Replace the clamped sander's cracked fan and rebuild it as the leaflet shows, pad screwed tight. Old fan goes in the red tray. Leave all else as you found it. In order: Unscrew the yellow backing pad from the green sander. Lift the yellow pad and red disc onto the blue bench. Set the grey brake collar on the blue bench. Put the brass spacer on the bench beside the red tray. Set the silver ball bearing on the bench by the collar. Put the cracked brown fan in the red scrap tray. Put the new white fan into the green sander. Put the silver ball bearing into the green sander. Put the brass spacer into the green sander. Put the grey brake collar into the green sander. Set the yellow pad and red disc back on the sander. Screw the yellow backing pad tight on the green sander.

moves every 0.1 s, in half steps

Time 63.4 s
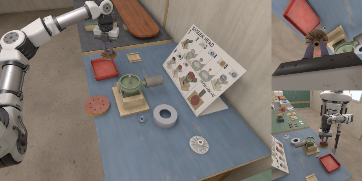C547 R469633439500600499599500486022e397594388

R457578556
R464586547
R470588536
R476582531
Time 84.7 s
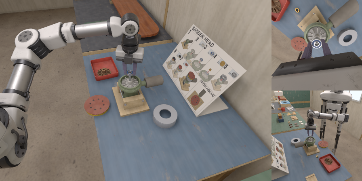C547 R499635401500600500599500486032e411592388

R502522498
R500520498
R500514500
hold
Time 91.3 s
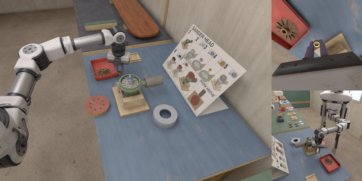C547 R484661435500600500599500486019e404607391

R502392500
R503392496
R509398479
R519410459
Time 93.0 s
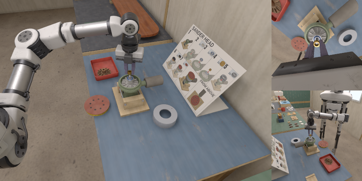C547 R499634401500600500599500486019e411592388

hold
hold
R500508500
R502518498502500502500
R502524498
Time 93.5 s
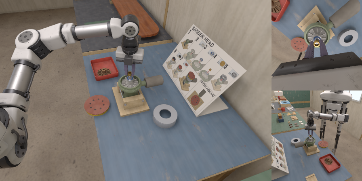C547 R499636401500600500599500486019e411592388

R502522498
R500522500
R498522500
R500514500
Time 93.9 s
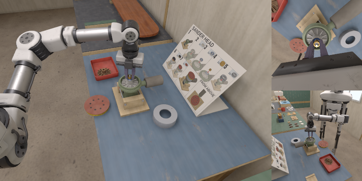C547 R499641400500600501599500486019e410594389

R500504500
hold
hold
hold
R500500500500500500515
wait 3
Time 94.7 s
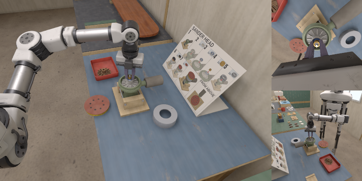C547 R499641400500600500599500486021e410594389

hold
hold
R500496500
R500480500
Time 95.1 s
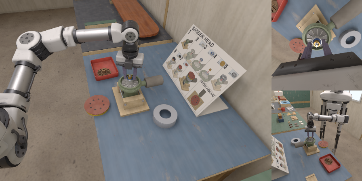C547 R499640400500600500599500486034e410594389

R502462500
R507450495
R516450486500500500504
R534466470
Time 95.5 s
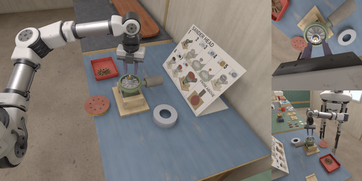C547 R501631399500600500599500486034e413590388

R553484453
R567496439
R576500432
R580502430e577502488
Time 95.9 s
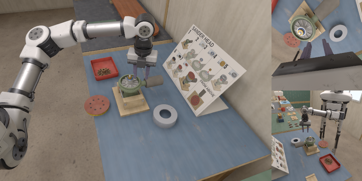C547 R514629387499600500599501486038e425587386

R578506430
R570524435
R562546444
R542572463
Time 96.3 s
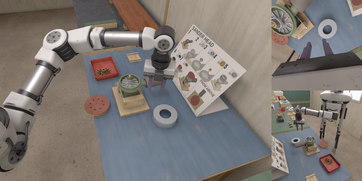C547 R528634374499600501599501486038e440589383

R524592479
R509596493
R504588498
R500570500
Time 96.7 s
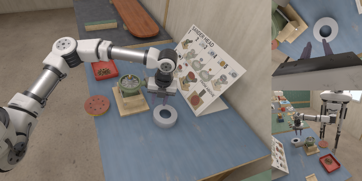C547 R532653371499600500599501486038e443597384

R498550500
R498526500
hold
hold
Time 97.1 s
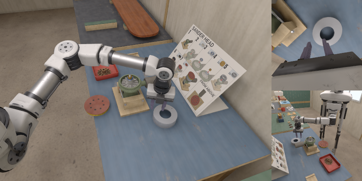C547 R532660371499600501599501486038e442601385

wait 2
R503514506498500498500
R503530510
R501544510
R501548506500502500500
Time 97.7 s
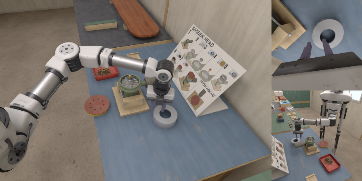C547 R532665372500600499599500486038e442603386

R500544504
R502532500
R500516500
R500506500
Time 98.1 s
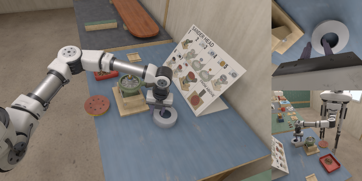C547 R532672373500600500599500485038e443607386

hold
R500500500500500500462
hold
hold
hold
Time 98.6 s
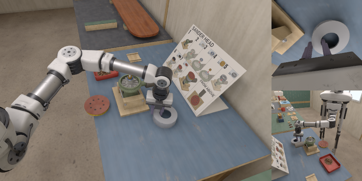C547 R532672373500600500599500485031e443607386

hold
hold
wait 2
R500478500
R500454500
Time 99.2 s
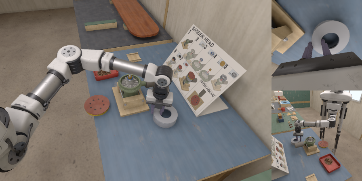C547 R532669373500600500599500485030e442606386

R500426500
R500406500
R500392502
R500388500e501456488
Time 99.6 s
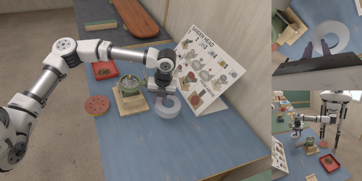C547 R532649373500600500599500485030e442597385

R496386502
R491388507
R470400520
R450416534
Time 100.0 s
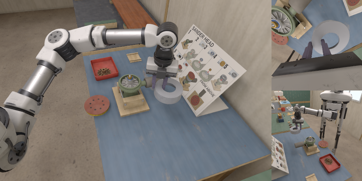C547 R528627376500600499599500485030e440588382

R428446551
R415472559
R407492564
R405498564
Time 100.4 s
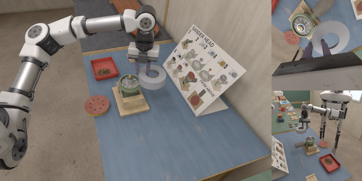C547 R510622388501600499599499485030e424584385

R405500564
R409502562
R422510552e432518504
R438520540
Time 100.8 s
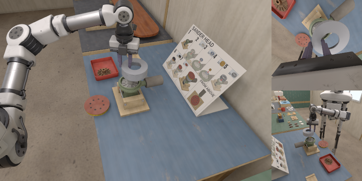C547 R493623400501600499599499485030e407587386

R465540525
R485556510
R496558502
R500548500
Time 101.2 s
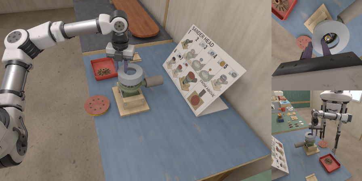C547 R489634403500600499599500485030e402592388

R500528500
hold
hold
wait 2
R500508498500498500500
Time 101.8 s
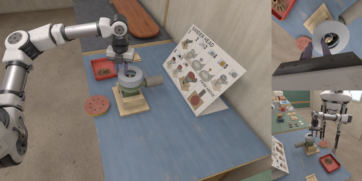C547 R489636403500600500599500485030e401594388

R498518498
R498524498
R500520500
R500512500
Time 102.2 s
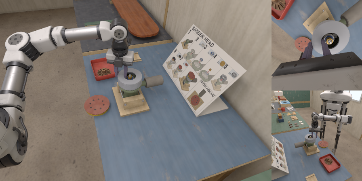C547 R489640402500600499599500486030e400595388

R500504500
hold
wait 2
R500500500502500500510
R500500500502500500508
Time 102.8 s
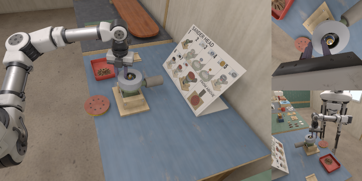C547 R489641402500600500599500486030e400595388

hold
hold
hold
hold
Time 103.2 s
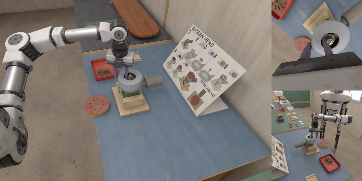C547 R489641402500600500599500486038e400595388

R500496500
R500480500
R500462500
R494452497500500498500
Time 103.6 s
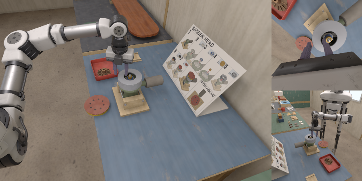C547 R489635402501600500599500486038e401593388

R483454492497500492500
R468464488496500482500
R455474481497500472500
R447482478496500464500e393548483
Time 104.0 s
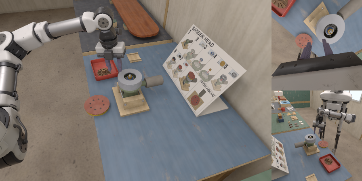C547 R482628399515599498598485486038e390594386

R441484477493500463500
R435494476493500463500
R431502476495500462500
R437512482495500462500
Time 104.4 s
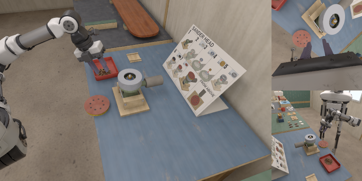C547 R468627395542591495590458487038e366608379

R444522489494502465494
R445536493494502465500
R439546494493500463500
R435550494493500463500
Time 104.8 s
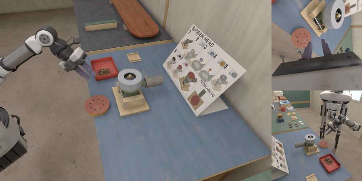C547 R455635393565576491575435489032e349632366

R435552496493500463500
R435552496496500464500
R435552496496500464500e498630400
R439550496494502465500
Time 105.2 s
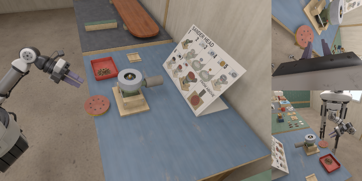C547 R442646392582555489555417492032e343660345

R443550497494502465500
R453548498496500464500
R463552497496500464500
R471566498494502465500
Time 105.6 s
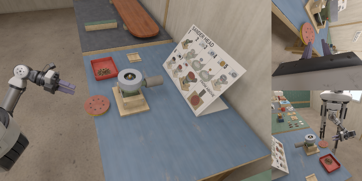C547 R432657392594531487531405495032e350681327

R478580499494502465500
R490580499496500466500
R502572500496500470500
R506556499497500476500
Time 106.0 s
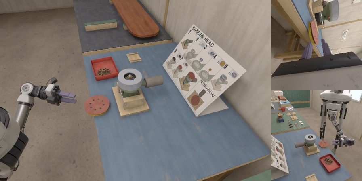C547 R431673392599507486507400499032e366696315

R504540500498500484500
R502520500499500492500
hold
hold
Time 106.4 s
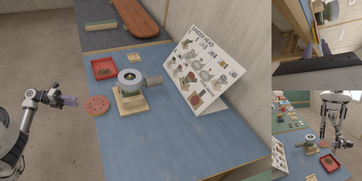C547 R431677391599501486501400499032e371700312

hold
hold
R520504498
R540508495498502502500
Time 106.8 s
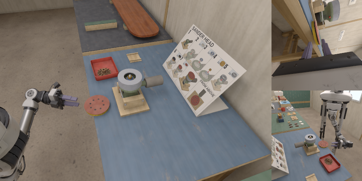C547 R434677391599501486501400500032e372700312

R551508492
R551506492
R546502494
R540500495e524510499
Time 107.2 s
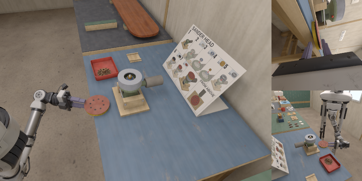C547 R444678390599502485502400500032e376702312

R524500497
R510500499
hold
R500500500500500500468
hold
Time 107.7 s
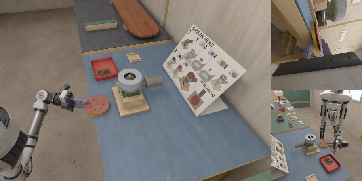C547 R446678389599502485502400500032e378703312

hold
hold
hold
hold
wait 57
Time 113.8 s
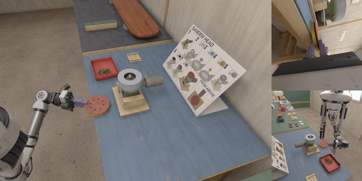C547 R446678389599502485502400500016e378703312

R500482500
R500460500
R502432500
R506412501500500500500
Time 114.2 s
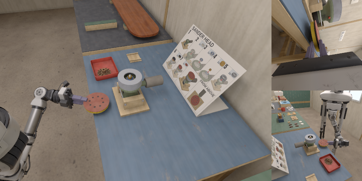C547 R446670389599503485503400500016e375701315

R508398501500500502500
R508394501500500502500
R506392501502500502500
R508392501
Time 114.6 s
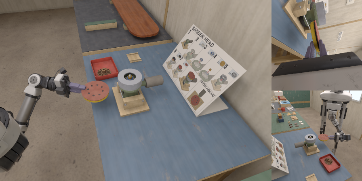C547 R448649390599506485506400499016e364692326

R515396504500500500500
R527404509500498502500
R551428518500498502500
R573456523500500502500
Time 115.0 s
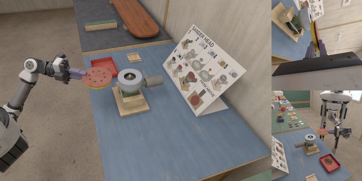C547 R454629392599508485508400499016e356680341

R593480531
R599494534500498502500
R597502532500498502500
R586504530
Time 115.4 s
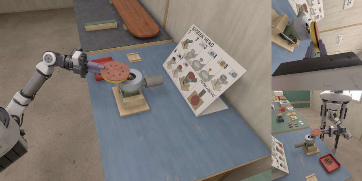C547 R474626398598510485510401498016e362672356

R570508526
R553512520
R538518515
R528520511500500502500
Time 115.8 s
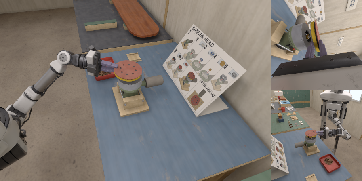C547 R486628402598511485510401498016e368670363

R517514506
hold
hold
hold
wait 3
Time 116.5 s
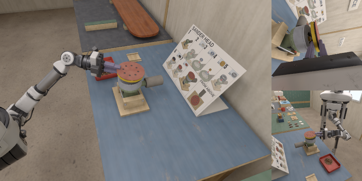C547 R488630403598512485511401498016e369670364

hold
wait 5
R500506500500498496500
R498510500499498494500
R498510500
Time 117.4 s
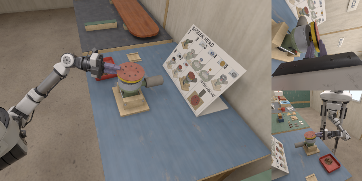C547 R488632403599509486509400499016e369672362

R498508500
R500508500
R500508500
R500506500
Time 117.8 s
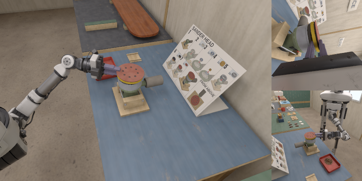C547 R488633403599509486509400499016e369673361

R500504500
hold
hold
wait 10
R502498500500500502510
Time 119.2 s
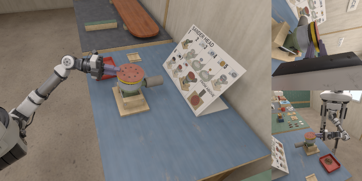C547 R488634403599508486508400499016e370674361

R502498500500500502505
hold
hold
hold
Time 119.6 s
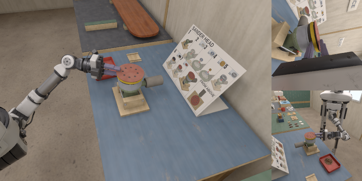C547 R488633403599509486509400499021e370674361

R500500500
R496500500
R480500502
R464500504
